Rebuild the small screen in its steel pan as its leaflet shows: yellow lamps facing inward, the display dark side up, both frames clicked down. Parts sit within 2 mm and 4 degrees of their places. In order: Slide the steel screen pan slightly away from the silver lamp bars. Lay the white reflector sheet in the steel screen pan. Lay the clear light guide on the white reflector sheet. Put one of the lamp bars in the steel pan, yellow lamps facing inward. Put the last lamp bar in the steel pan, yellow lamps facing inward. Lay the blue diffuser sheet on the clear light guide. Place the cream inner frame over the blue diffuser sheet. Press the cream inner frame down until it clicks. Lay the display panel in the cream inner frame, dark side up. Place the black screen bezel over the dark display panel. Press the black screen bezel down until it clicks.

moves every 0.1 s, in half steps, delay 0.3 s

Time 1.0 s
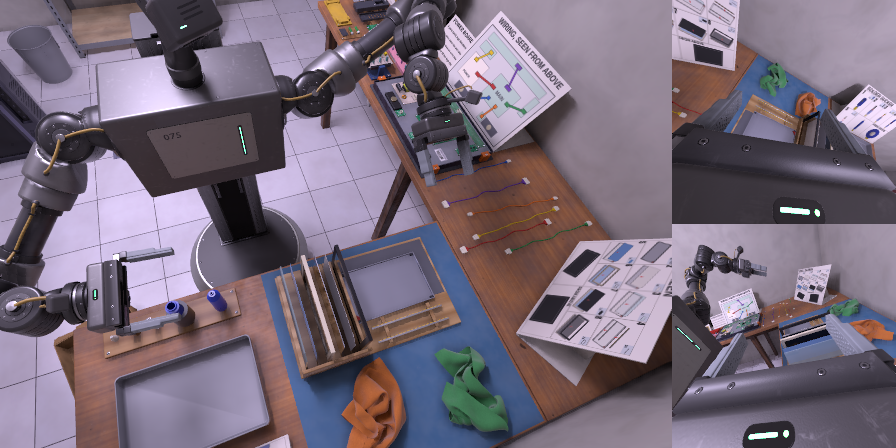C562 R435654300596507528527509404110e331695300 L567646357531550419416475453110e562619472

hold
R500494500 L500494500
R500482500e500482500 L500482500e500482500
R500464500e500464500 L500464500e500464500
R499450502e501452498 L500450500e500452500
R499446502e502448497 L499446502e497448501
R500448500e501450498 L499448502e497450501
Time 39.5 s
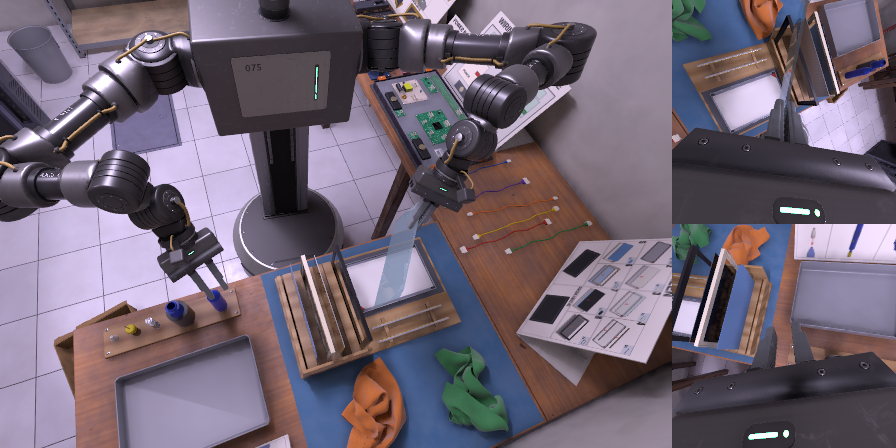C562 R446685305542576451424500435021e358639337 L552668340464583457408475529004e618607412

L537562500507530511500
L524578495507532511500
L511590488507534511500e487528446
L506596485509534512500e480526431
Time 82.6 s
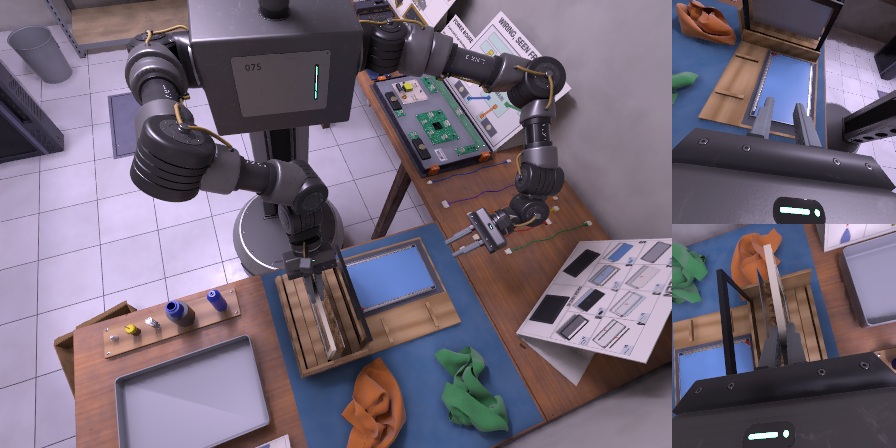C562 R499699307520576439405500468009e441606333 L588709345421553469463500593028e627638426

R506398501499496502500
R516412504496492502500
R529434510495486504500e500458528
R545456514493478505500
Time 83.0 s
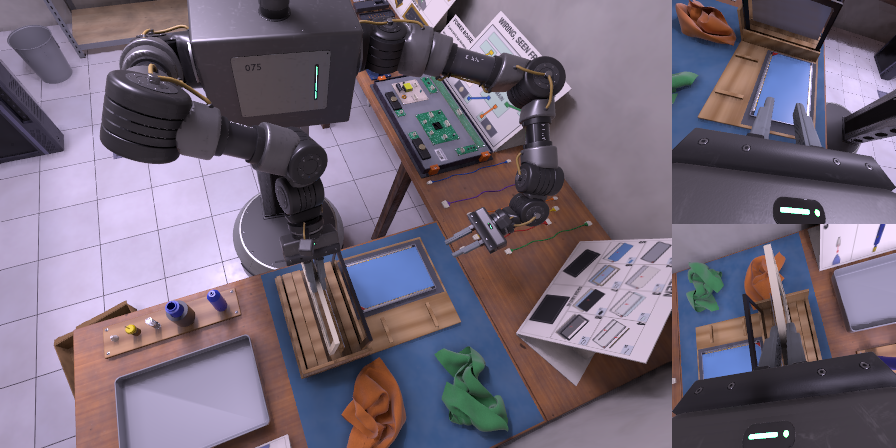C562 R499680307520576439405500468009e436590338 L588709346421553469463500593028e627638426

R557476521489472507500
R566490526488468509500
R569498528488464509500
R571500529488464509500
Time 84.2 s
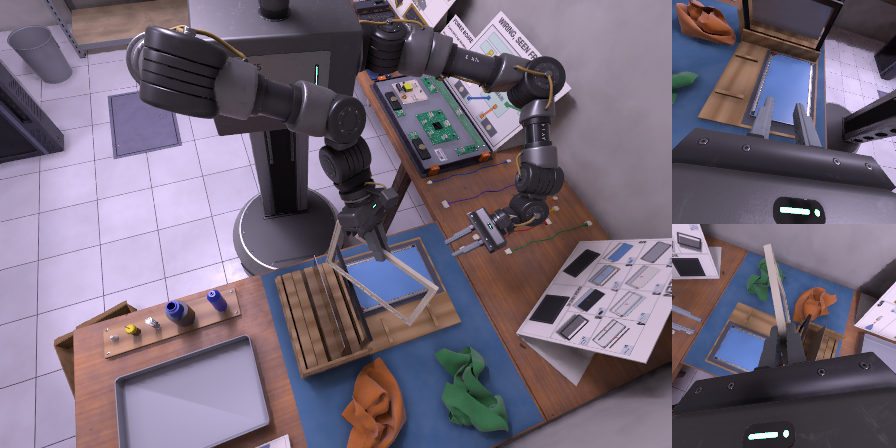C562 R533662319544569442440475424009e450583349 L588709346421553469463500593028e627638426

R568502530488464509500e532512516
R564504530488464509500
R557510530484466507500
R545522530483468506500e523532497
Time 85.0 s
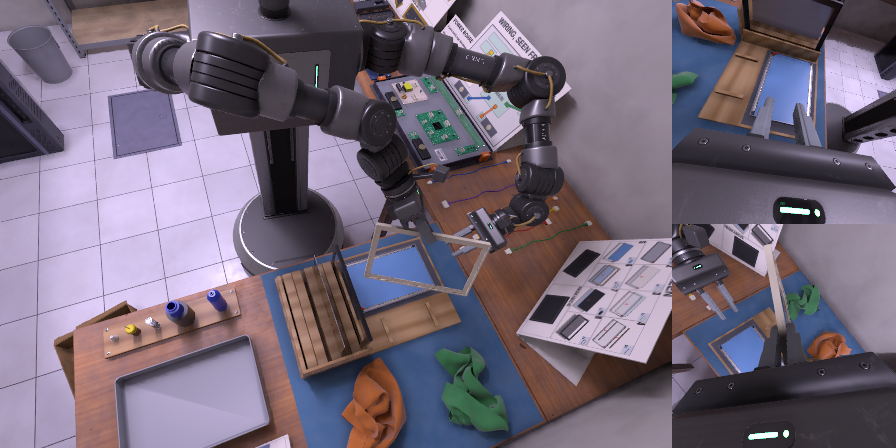C562 R559665331560566455486453413009e463589354 L588709346421553469463500593028e627638426

R481588521473478498500e483606444
R476594521473480498500e479614449
R476594518473480498500e480610459
R475594520473480498500e472610464
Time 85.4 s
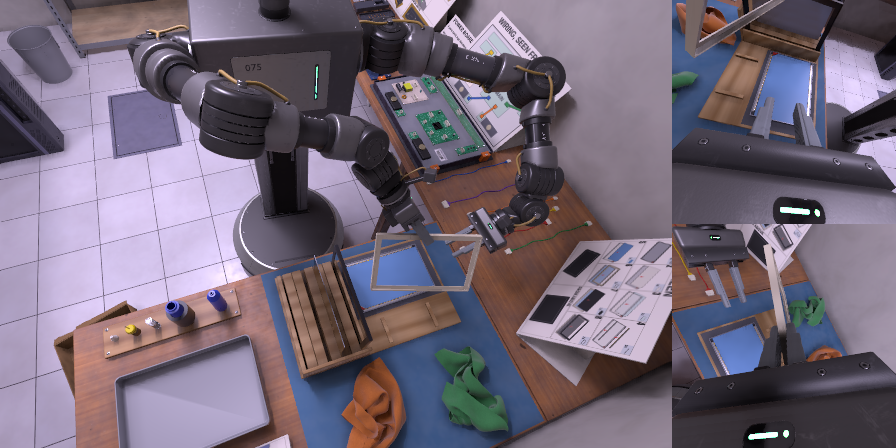C562 R561677335567560456502440420009e463604346 L588709346421553469463500593028e627638426

R476592521471480497500e470608471
R476590521473480498500e472596480
R477582519476482498500e480582491
R482566515480486498500e491558499
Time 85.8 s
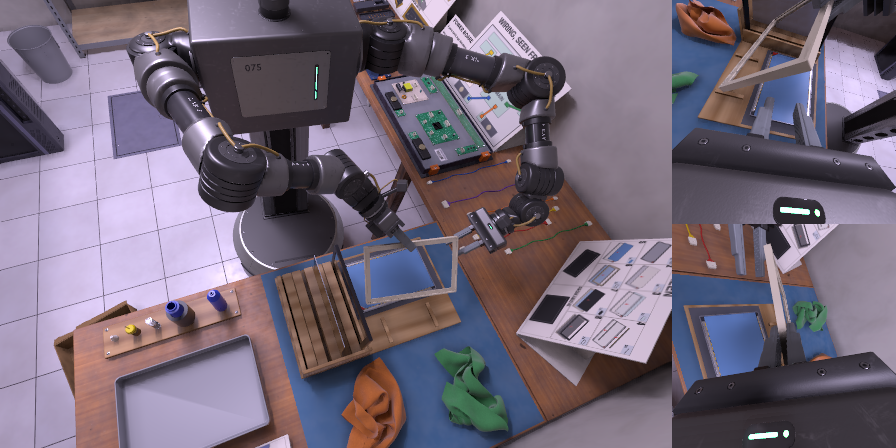C562 R557694339573553456511427432009e459627338 L588709346421553469463500593028e627638426

R487550511485488498500e498538503
R492530507489492499500e504522505
R494516506494496499500e499514502
hold
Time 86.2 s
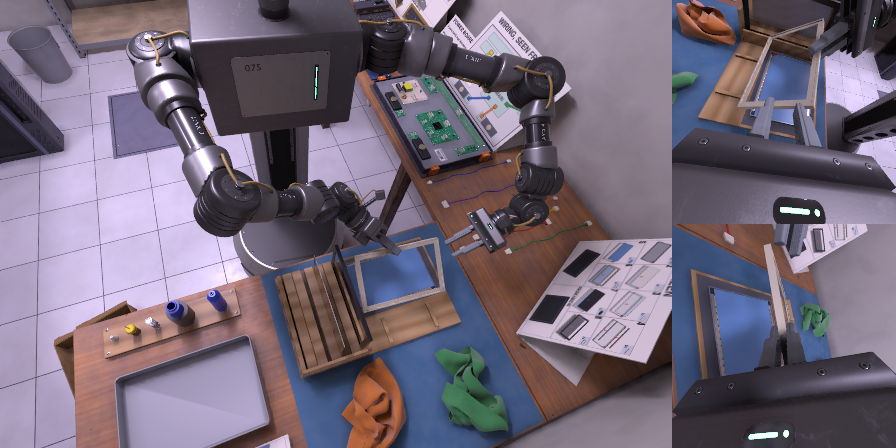C562 R552713343579544457519416449009e455644335 L588709346421553469463500593028e627638426

R498500499
hold
R500500500
hold
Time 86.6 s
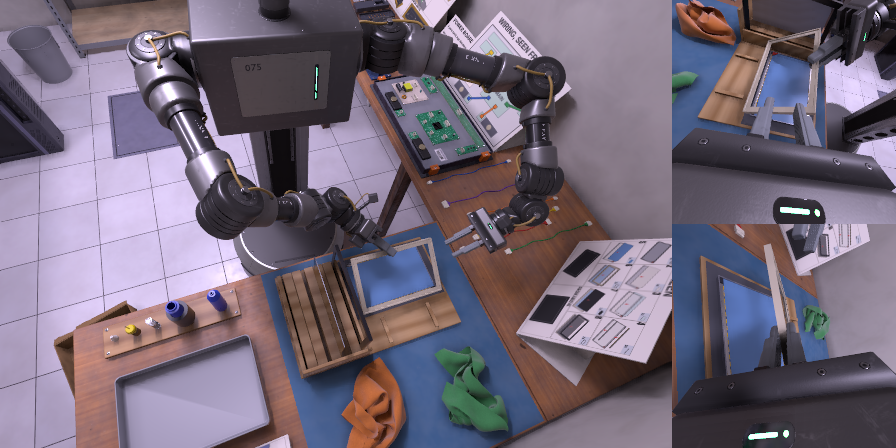C562 R551718345581541457520413454009e455647336 L588709346421553469463500593028e627638426

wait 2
R500502500 L492506491501502498472
R499506502e494514499 L482514476501502494500
R499510502e489524499 L466530455503502490500
R499514502500498500500e489526499 L451540437505502487500
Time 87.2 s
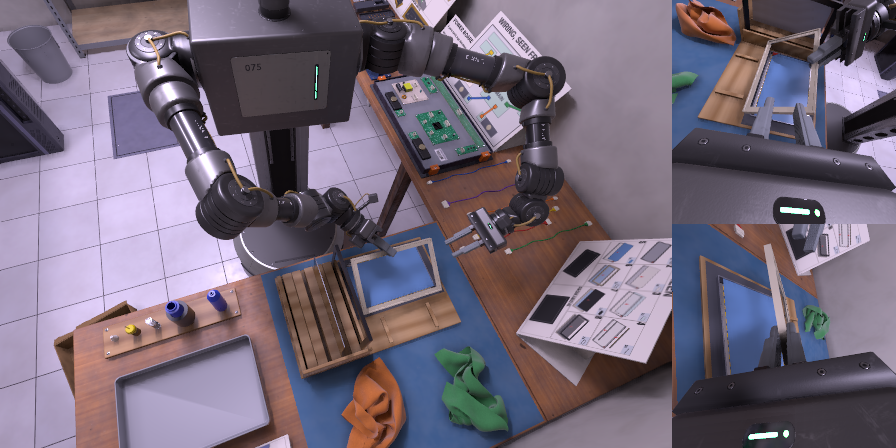C562 R551718344581541457520413454009e455647336 L588709345421553469463500593028e627638426

R499516502 L442546425507502483500
R499518502 L441550422506500481500
R497512501e499512502 L440550424506500481500
R495508501e489516499 L442550425506502481500
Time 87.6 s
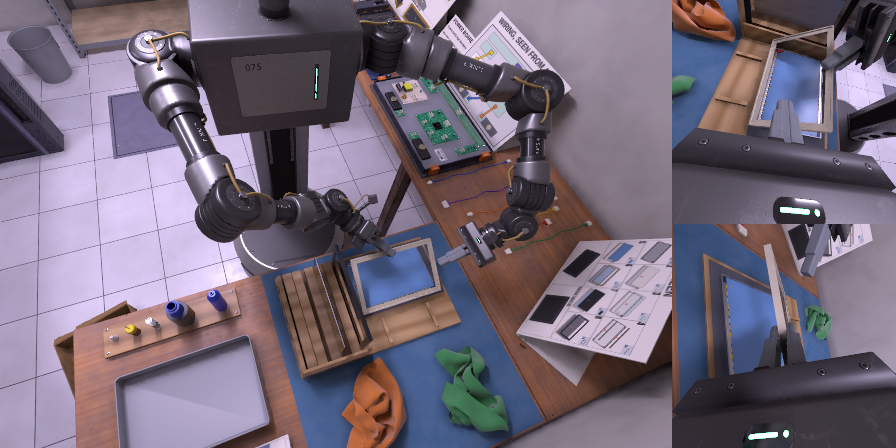C562 R551720345581541458520413454009e454651336 L580716336425559472465500594000e624639416

R491504499e484518496 L443550423506502481500
R490504497501500498500e486516497 L444552429505502482500
R493504496501500494500e494510499 L454552451503500486500
R496504500e497508501 L470550476503500490500
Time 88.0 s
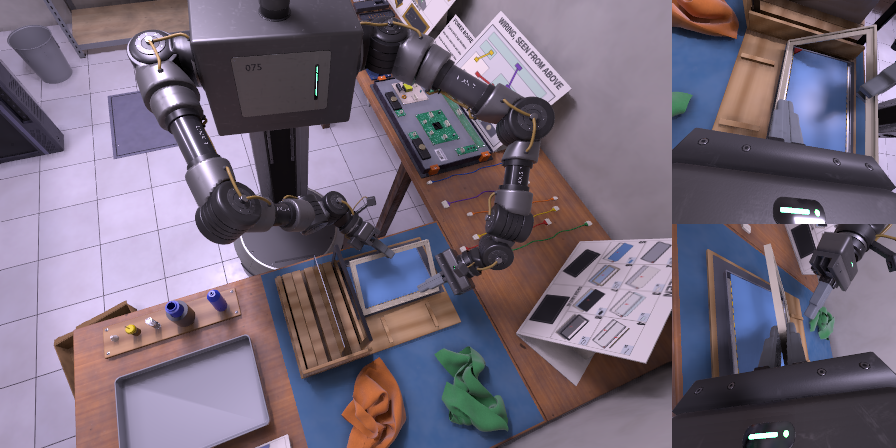C562 R551722345581541458521413454009e453654336 L569725322432569476466500594000e615642397

R496504502500502496500e501508503 L484542500
R498502503 L491528511
R498502503 L494518515
R500498504 L497506510
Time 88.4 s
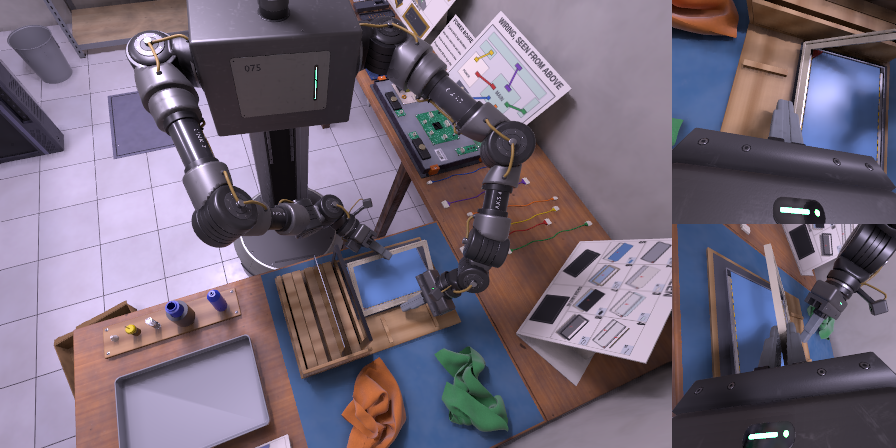C562 R549723345582539459518413454009e451656336 L559736312439576479467500595000e604647383

hold
hold
hold
R500500500502500501531
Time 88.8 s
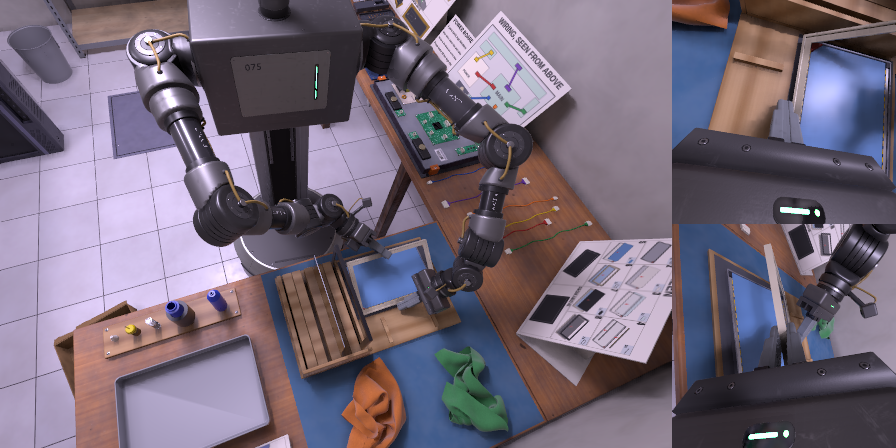C562 R549723345583538459517413453009e451657336 L559740314439576479467500594000e603649383

hold
R500500500504500500500 L499500502
R499502502506500501500
R499506502510500503500
R497510505513500505500
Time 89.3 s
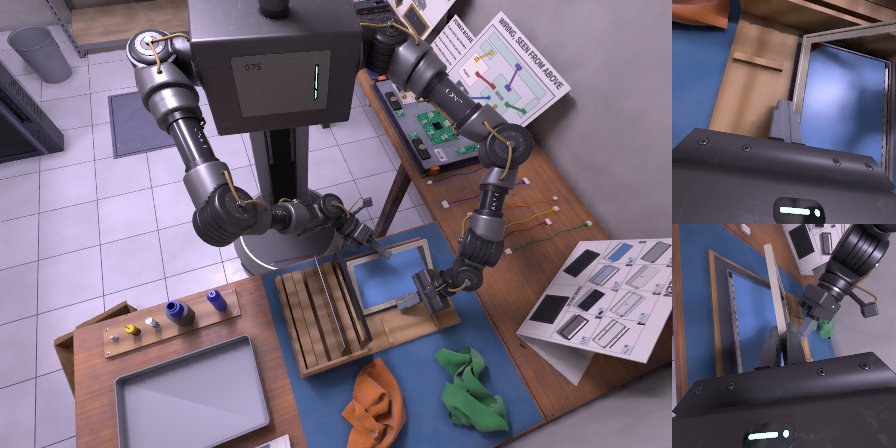C562 R549723345582539459517414453009e451657336 L559740314439576479467500594000e603649383

R495518509515500506500 L498500503
R495524513517500507500
R496528516518500505500 L498500503
R494526515518500505500 L499500502
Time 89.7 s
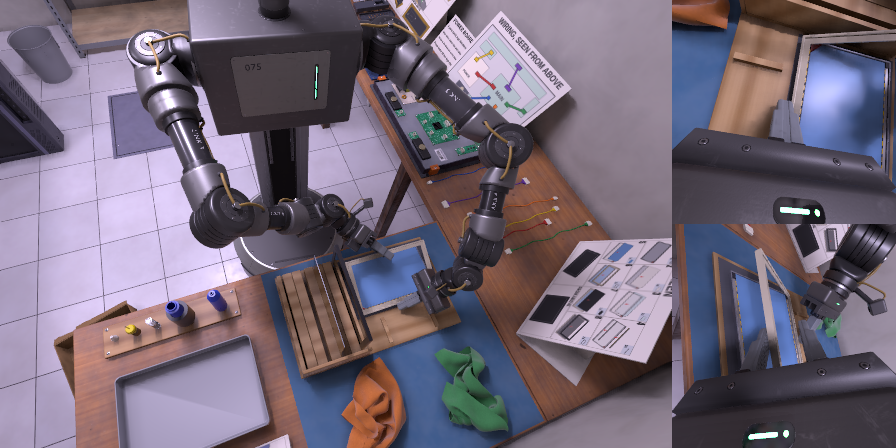C562 R549724346582542461519416448040e449658335 L559739314439576479467500594000e604649384

R495524513518500505500 L499500502
R494522510517500507500 L499500502
R496516511515500506500 L498500503
R496510511511500504500
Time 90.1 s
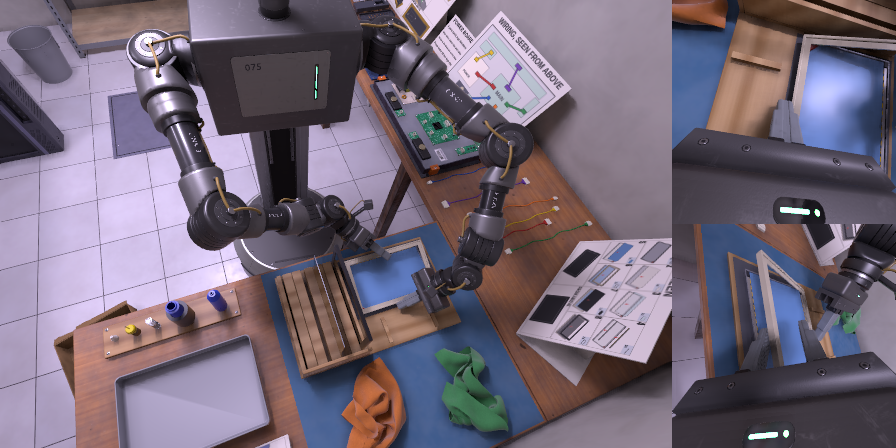C562 R548730349580550467522425438040e447661335 L558740314439576479467500594000e604649384

R495504513
R495498513 L499500502
R495494509 L499498502
R496494502
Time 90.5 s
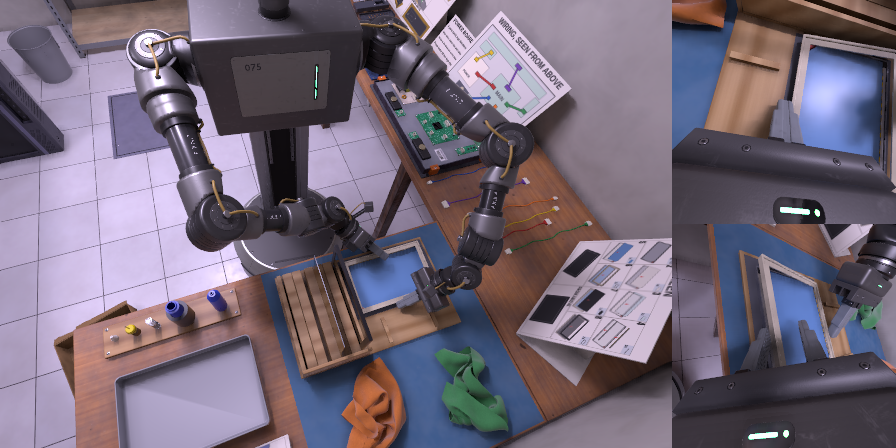C562 R547733351578557472525432430040e445663335 L558740315439576479467500594000e604649384

R498492499 L501492498
R499492497 L502488497
R500492496 L501480498
R500494493 L498478503
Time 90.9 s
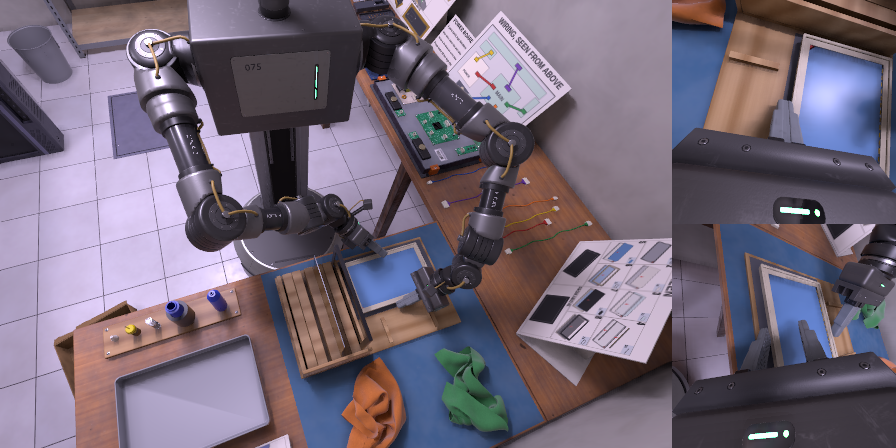C562 R547733353578557473525433430040e445663335 L558739315439576479467500594000e604649384

R501496489 L496482511
R503498486 L493492517
R505498487 L493498517
R504500489 L495500513
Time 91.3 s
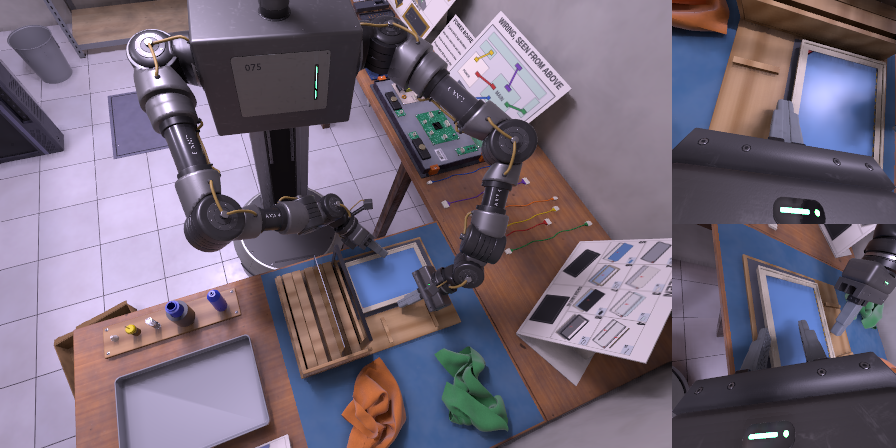C562 R547731352578557473525433430040e444662334 L558736315439576479467500594000e605647385

hold
hold
hold
R500502500 L500502500
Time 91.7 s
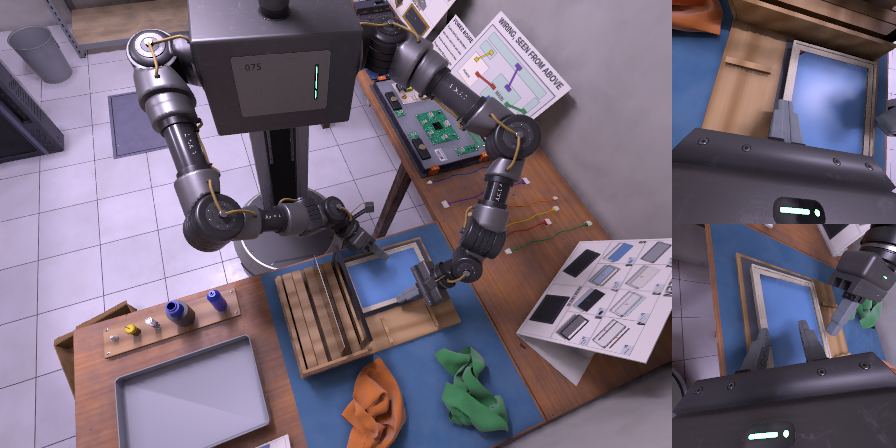C562 R547731349578557473525433430040e444661334 L557735318439576479467500594000e607646387

R500506500 L500506500
R500510500 L500510500
R499510502 L497512501
R499510502 L499510502
R499510502 L499510502
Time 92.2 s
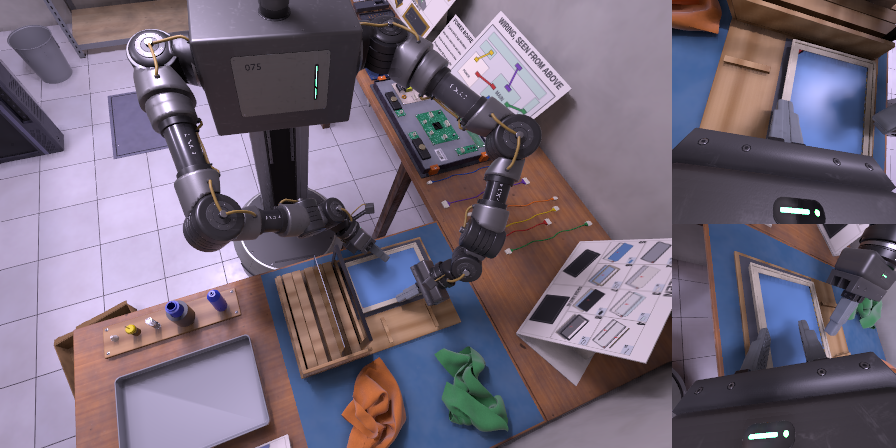C562 R547731349578557473525433430040e444662334 L557736318439576479467500594000e607646387

R499512502 L500510500
hold
R500508500 L500506500
R500502500 L500502500
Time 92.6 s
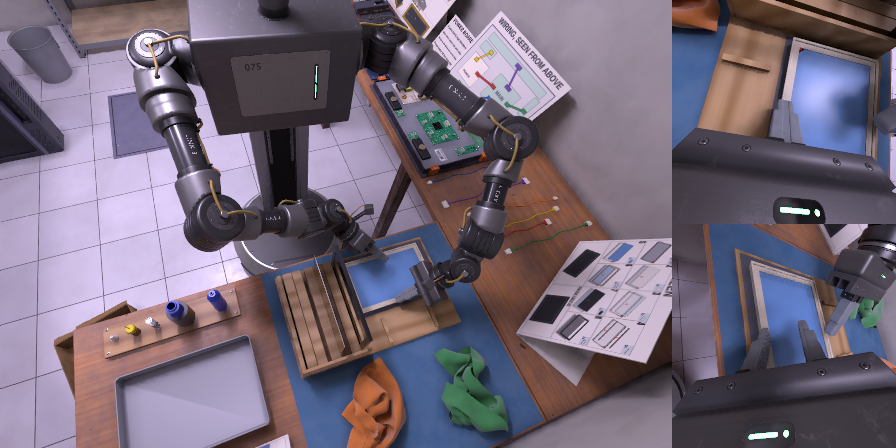C562 R547733349578556473524433430039e444663335 L557737318439576478467500594000e607647387

R500496500 L500496500
R500490500 L500490500
L499488502
hold
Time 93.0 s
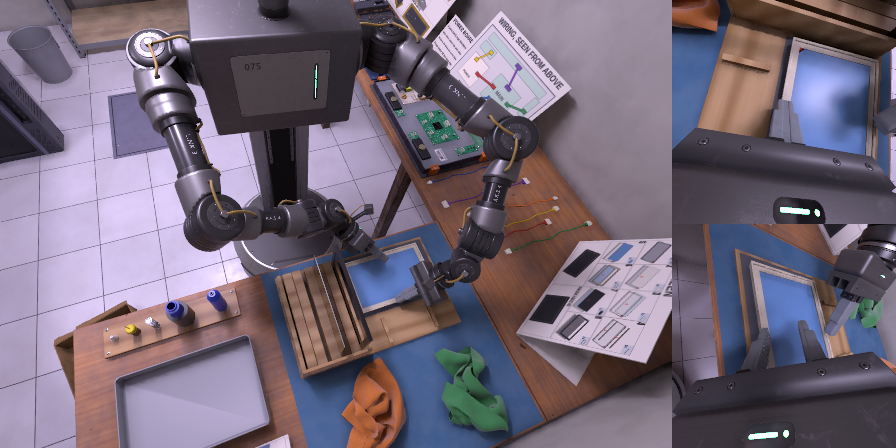C562 R547733349578556473524433430039e444663334 L557737318439576479467500594000e607647387

hold
hold
R500500500
R499490502500500500482 L500500500500500500514
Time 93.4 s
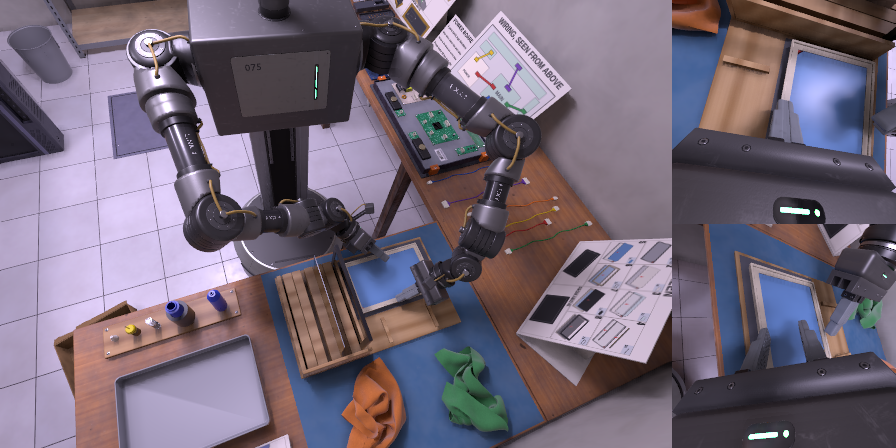C562 R547732349578557473525433430040e444662334 L557736319439576479467500594000e607646387

R499472502 L500500500500500500513
R498448496503504499500
R493422492505508499500
R486406485511516497500 L500490500
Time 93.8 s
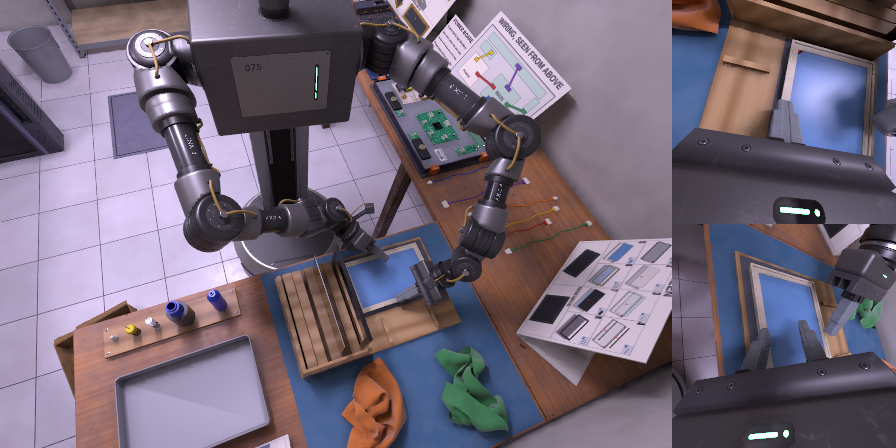C562 R547731349578557473525433430040e444661334 L557736318439576479467500594000e607646387

R476396477514522496500 L500472500
R468400475516526496500 L495450501498494499500
R460406473518528497500 L485436505501486498500
R452420470518528497500 L475432511503476499500
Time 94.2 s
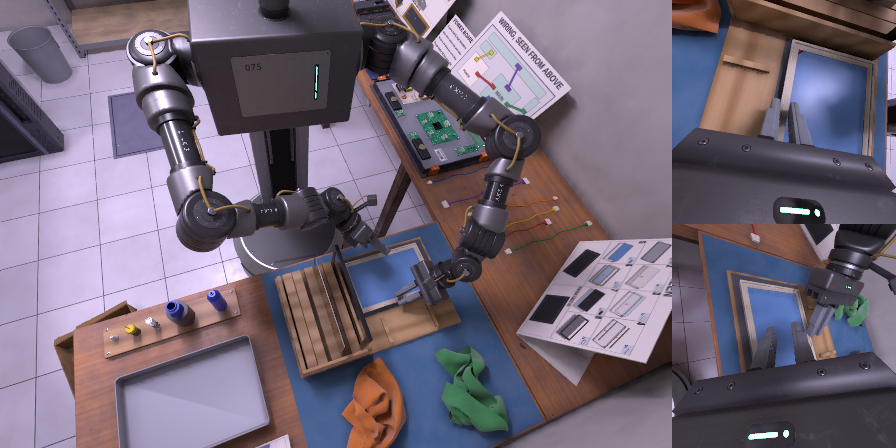C562 R546717347577557471520435426022e442654331 L557735318439576479467500594013e607646387

R443430467518528497500e477442487 L465434512503468499500
R433442464518528497500e470440483 L462436515504462498500
R425452462518528497500e461444487 L459436516504460498500e514466520
R414464460518528497500e448454486 L459438516503458499500e508464514
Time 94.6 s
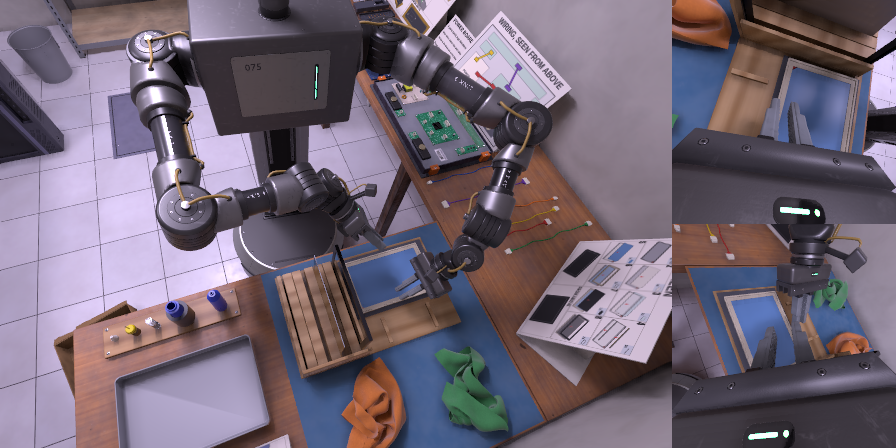C562 R538698342573559464504445417022e437644328 L554724319442577474459500591013e612640392

R406474460518528497500e435460488 L459440516503460499500
R398484458518530497500e427464486 L456442516504460500500
R394488456519530495500e414468490 L454446515505460499500e482464476
R391494456519528495500 L452454516504460498500e471466463
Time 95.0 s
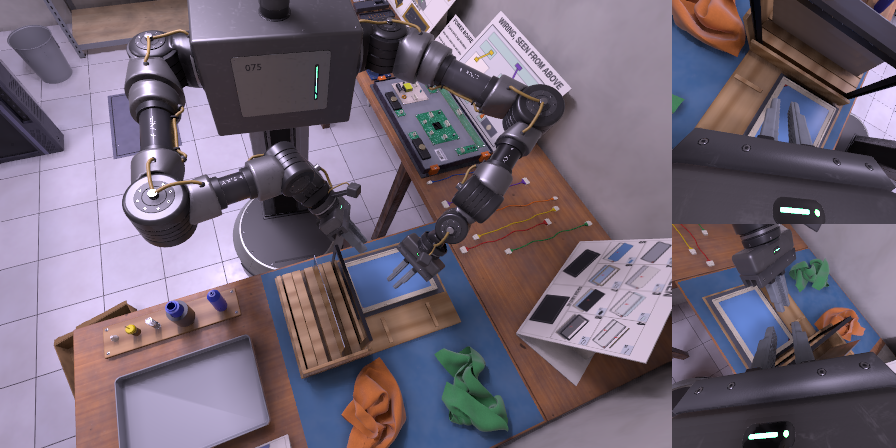C562 R524688335567561458486455412022e429634325 L547711322452578461435499576013e615633396

R388496454520528498500 L449462517504460498500e455462446
R392488455518526497500 L444460514503460499500e438444432
R391490456518526497500 L440468516505460499500e418434421
R390494458518528497500 L437476517505460499500e393428413
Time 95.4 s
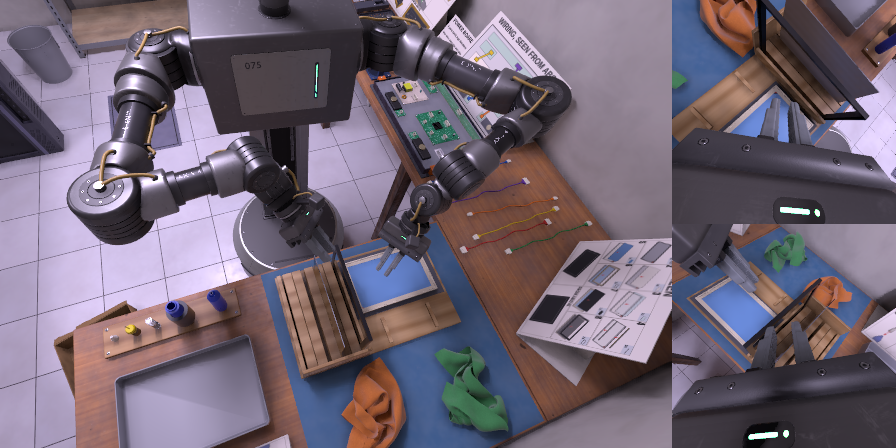C562 R502685327561564454466468411022e411628323 L538701326465580451416498555013e612626392

R389492457518528497500 L433480517505460499500
R389492457518528497500 L431484516505458499500
R390492458518526497500 L430488518504458498500
R397498459518526497500 L431490516504458498500
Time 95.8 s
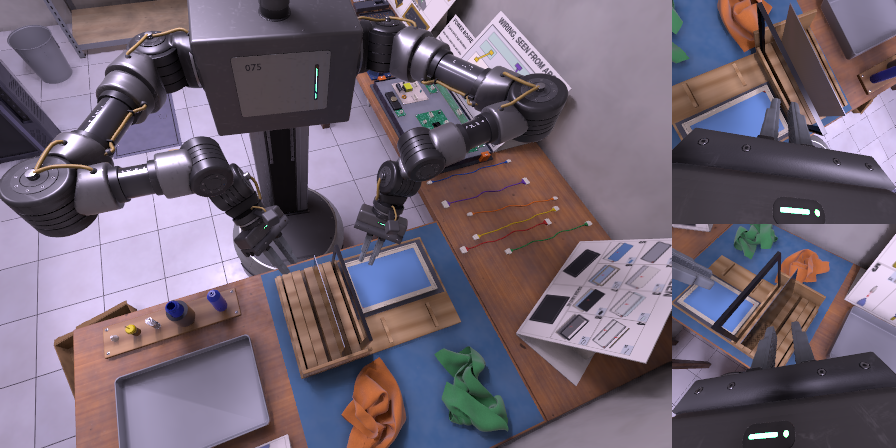C562 R481683319554569451450480416022e389625325 L526694329480581445405497530013e596614378

R409506462516526496500 L434494515504460498500e324434466
R427514467515524497500 L439500506505458499500e333444483
R449516476511518497500 L447510495505458499500e354466493
R469516485507512500500 L458516490504464498500e389486496
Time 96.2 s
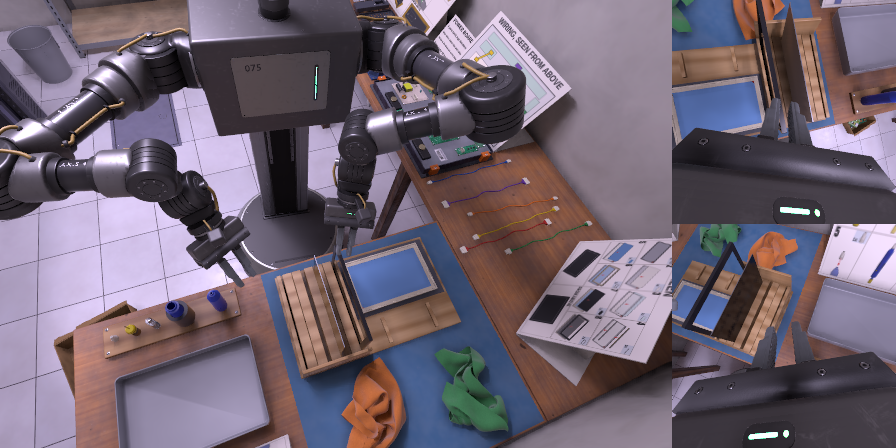C562 R458682310547573451434492425022e367625332 L512691333497583444400497502013e565600364

L472514489503474499500e421494501
L486508492502484501500e455496502
R503498502500500500500 L497504498
hold
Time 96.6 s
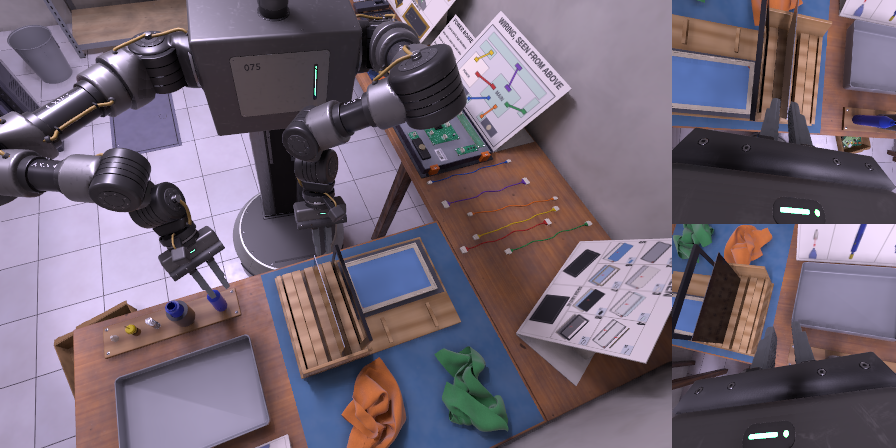C562 R447685306543576451425499434022e357628338 L502692333511584447403499477013e536593362

R500500500
hold
hold
hold
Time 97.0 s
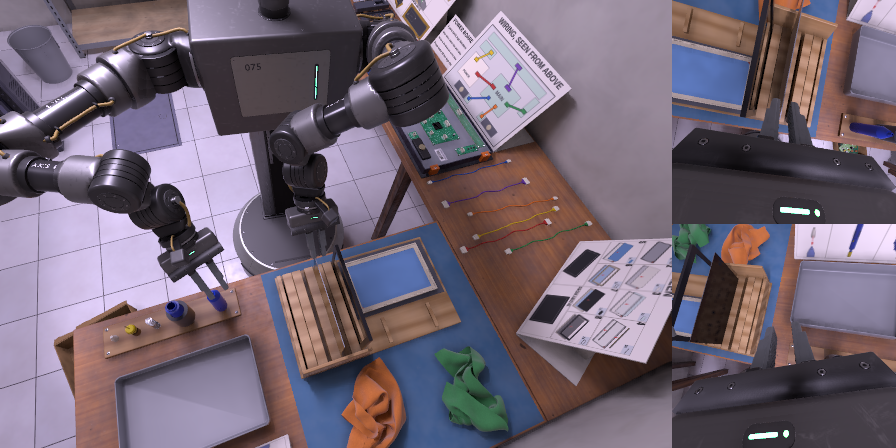C562 R446685305542577451424500435022e357628338 L499693332517585449405499468013e530592362

hold
hold
L502506497
L503516490
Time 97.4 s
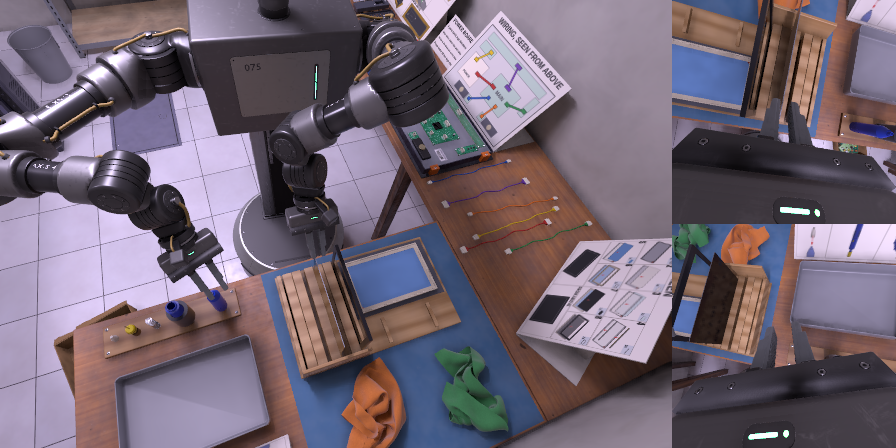C562 R446685305542577451424500435022e357628338 L499693332516585449405499468013e530592362

L505528482
L508536477501500498500
L509540475
L508540477
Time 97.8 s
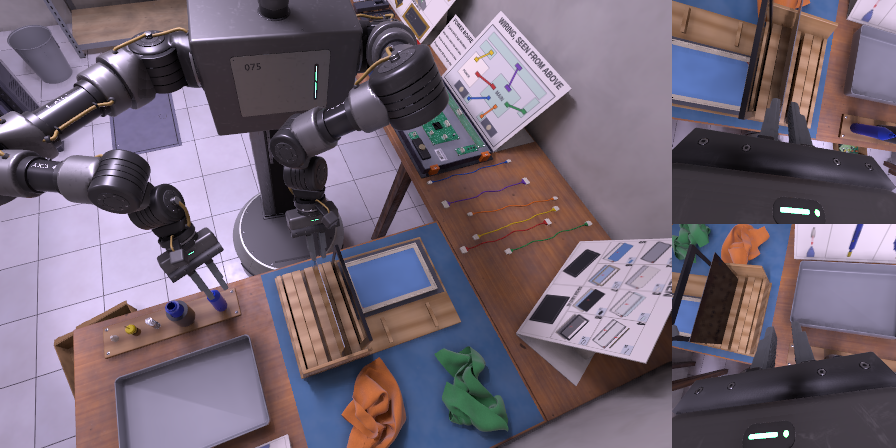C562 R446685305542577451424500435022e357628338 L499696331516585449405499468013e530593361

L508538477
L507534479
L508530482
L506524485e512530491
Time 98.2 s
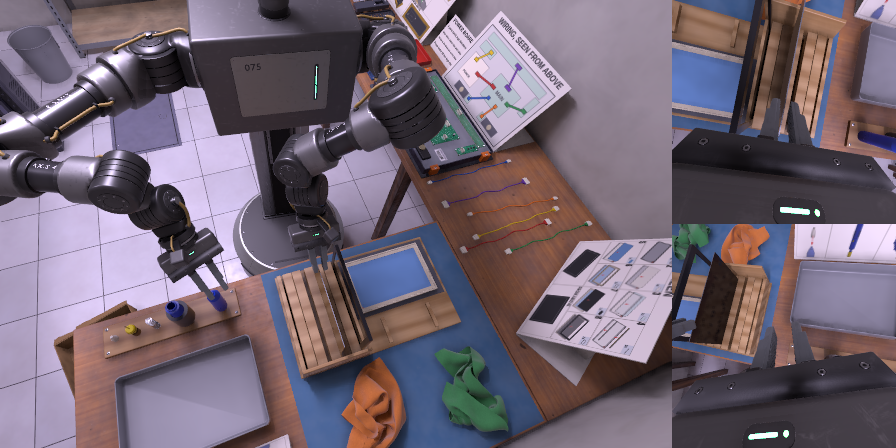C562 R446685305542577451424500435022e357628338 L501703326517585450405500468013e531600358

L503516490e514530492
L503512495e513526494
Le509514496
hold
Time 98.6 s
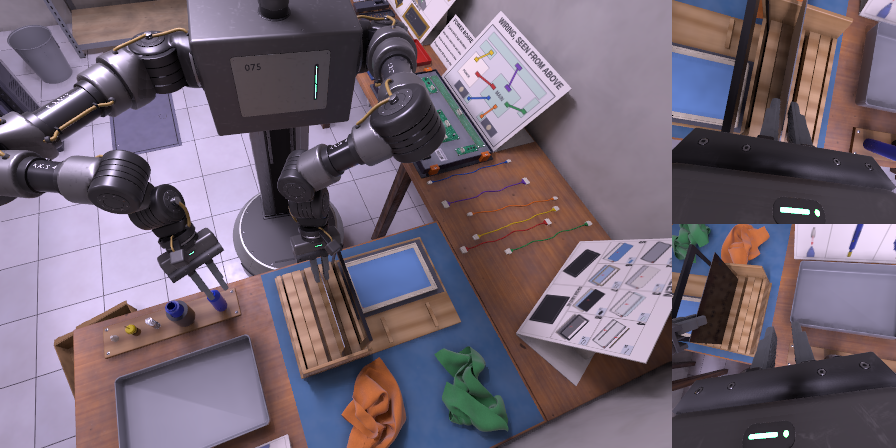C562 R446685305542577451424500435022e357628338 L502709322517585450405500468013e533607356

hold
hold
hold
L500500500500500500487
